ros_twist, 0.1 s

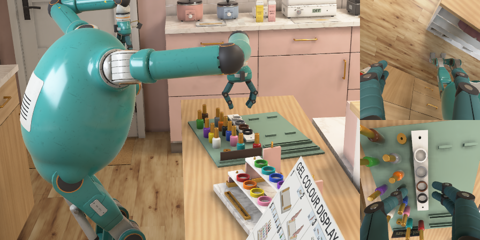R 503 -200 111, 2 -1 -100, 97 -25 2, 49, tips 0 -34 146, 12 32 146, -12 32 146. L 265 350 218, 0 0 -100, 0 -100 0, 126, tips 0 75 145, 12 -74 147, -12 -74 147. Base. Camera -465 -1842 750, 38 86 -34, 91 -42 -4

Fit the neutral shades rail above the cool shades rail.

right_twist: {linear: {x: 0.017, y: -0.007, z: -0.082}, angular: {x: 0.00, y: 0.00, z: 0.00}}
right_gripper: {position: 0.049}
right_thumb: {thumb_x: 0.000, thumb_y: 0.000, thumb_z: 0.000}
right_index: {index_x: 0.000, index_y: 0.000, index_z: 0.000}
right_middle: {middle_x: 0.000, middle_y: 0.000, middle_z: 0.000}
left_twist: {linear: {x: 0.000, y: 0.000, z: 0.000}, angular: {x: 0.00, y: 0.00, z: 0.00}}
left_gripper: {position: 0.126}
left_thumb: {thumb_x: 0.000, thumb_y: 0.000, thumb_z: 0.000}
left_index: {index_x: 0.000, index_y: 0.000, index_z: 0.000}
left_middle: {middle_x: 0.000, middle_y: 0.000, middle_z: 0.000}
cmd_vel: {linear: {x: 0.000, y: 0.000}, angular: {z: 0.00}}
